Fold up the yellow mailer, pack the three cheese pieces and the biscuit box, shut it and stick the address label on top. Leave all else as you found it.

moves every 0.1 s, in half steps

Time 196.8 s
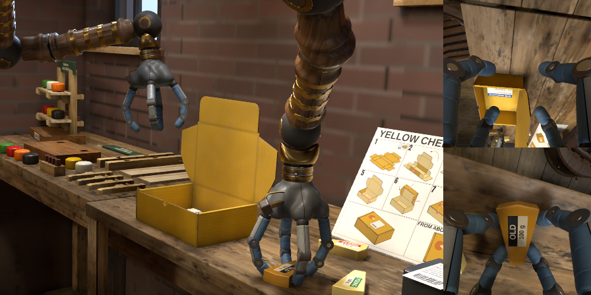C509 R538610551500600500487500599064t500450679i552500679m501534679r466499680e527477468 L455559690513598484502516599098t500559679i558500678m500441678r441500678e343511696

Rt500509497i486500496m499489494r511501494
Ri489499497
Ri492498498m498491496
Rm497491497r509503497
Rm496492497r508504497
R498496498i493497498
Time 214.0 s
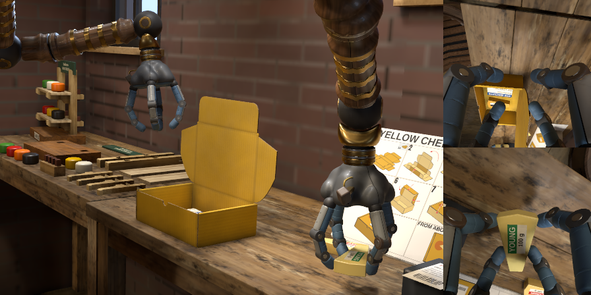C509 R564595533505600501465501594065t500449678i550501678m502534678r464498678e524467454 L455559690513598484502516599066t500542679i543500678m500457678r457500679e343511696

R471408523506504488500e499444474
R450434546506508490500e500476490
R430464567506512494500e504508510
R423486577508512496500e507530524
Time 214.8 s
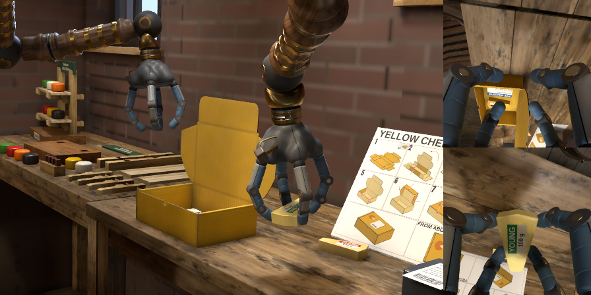C509 R536582561515598509481494598065t500449678i550501678m502534678r464499677e525470458 L455559690513598484502516599066t500542679i543500678m500457678r457500679e343511696

R423498577508512500500
R423498577506512502500
R423496577506512502500e506552564
R423498577506512502500e504552568
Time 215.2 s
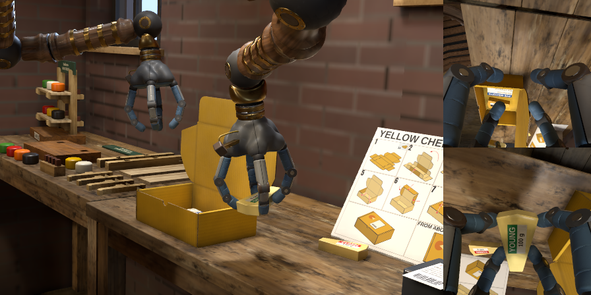C509 R519582579515598512490489599065t500449678i551501678m502534678r464499678e526482470 L455559690513598484502516599066t500542679i543500678m500457678r457500679e343511696

R421498577506512504500e499554570
R423496577506512506500e495554572
R423496577508512506500e491554572
R423498577508512506500e489552574
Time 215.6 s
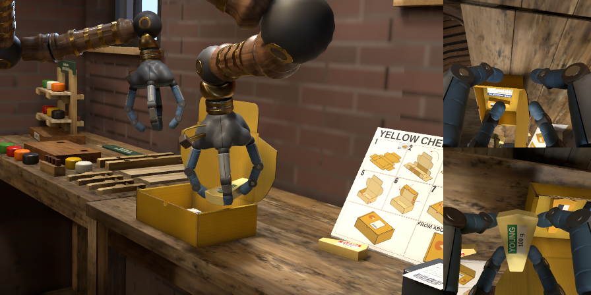C509 R502581596513598515501484599065t500449678i551501678m502534678r464499678e525494485 L454559690513598484502516599066t500542679i543500678m500457678r457500679e343511696

R425498575506512506500
R429496571506510506500
R434496562506508506500
R450498546504508504500
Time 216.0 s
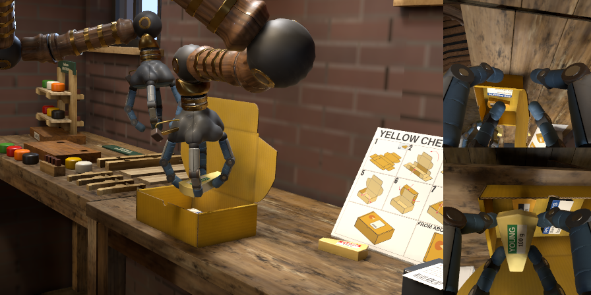C509 R488581612510598518509481598065t500449678i551501678m502534678r464499678e521504501 L454559690513598484502516599066t500542679i543500678m500457678r457500679e343511696

R467498531504506502500
R484498513i495493498m492491496r508507497
hold
R500498496
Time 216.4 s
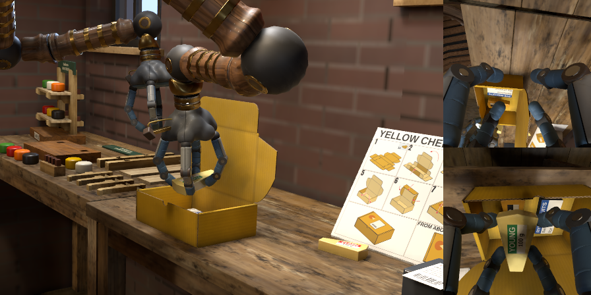C509 R485581615510598519511480597065t500449678i551501678m502533678r464499678e519507506 L454559690513598484502516599066t500542679i543500678m500457678r457500679e343511696

hold
hold
hold
hold
hold
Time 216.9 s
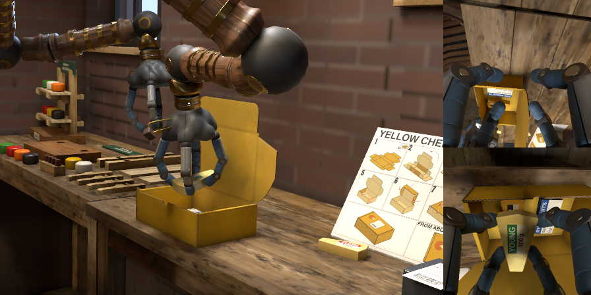C509 R485581615510598519511480597065t500449678i551501678m502533678r464499678e519507506 L454559690514598484502516599066t500542679i543500678m500457678r457500679e343511696

R500498496
hold
hold
hold
R506504502496500502500
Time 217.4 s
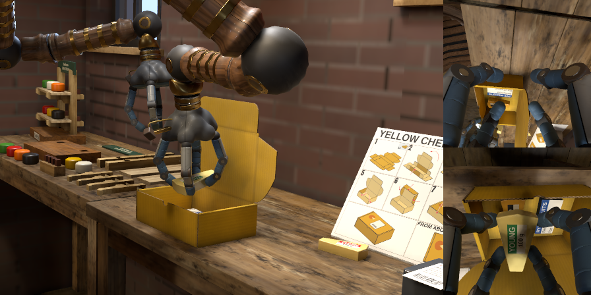C509 R485581615510598519511480597065t500449678i551501678m502533678r464499678e519507505 L454559690513598484502516599066t500542679i543500678m500457678r457500679e343511696

R512514510490500504500
R521524517484500509500e506490546
R527534521480500511500
R529550523480500511500
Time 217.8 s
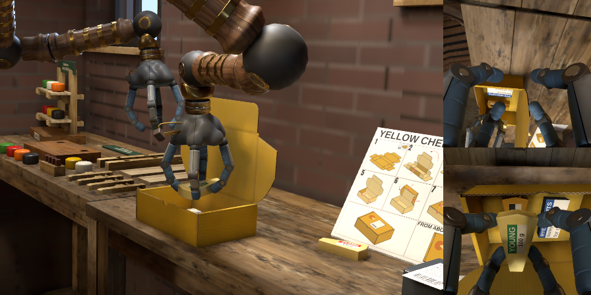C509 R489587618504600508512492599065t500449678i551501678m502533678r464499678e520506514 L454559690513598484502516599066t500542679i543500678m500457678r457500679e343511696

R523564519484500509500
R512560508492500504500
R506546500
R500534496e492508506
